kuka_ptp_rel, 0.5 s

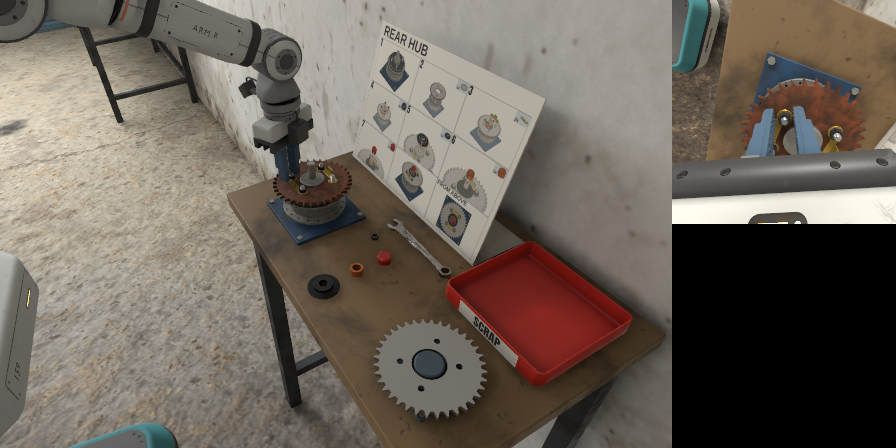R joints -14 41 80 0 59 -108, 667 153 96, 0 0 -100, 84 54 0, 20. Torso joints 483. Base. Camera 498 -594 605, 25 72 -65, 93 -36 -4

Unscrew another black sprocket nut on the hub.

PTP_REL {A1 0.13, A2 0.64, A3 -1.22, A4 0.11, A5 0.54, A6 63.19}
GRIP(18.2)
